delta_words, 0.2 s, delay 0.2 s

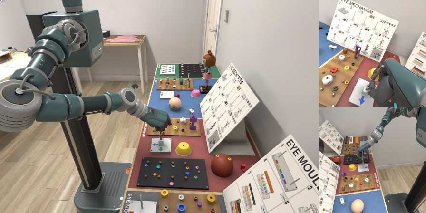R -13 514 676, 12 95 29, 99 -9 -11, 0, tips 18 36 106, 19 53 108, 6 45 63, -10 43 56, -22 42 51. Base. Camera 615, -2 52 85, 100 4 0

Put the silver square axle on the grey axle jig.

R left 1 down 14 away 1t501506497i501494497m500500500r500500500l501500500 B500500500
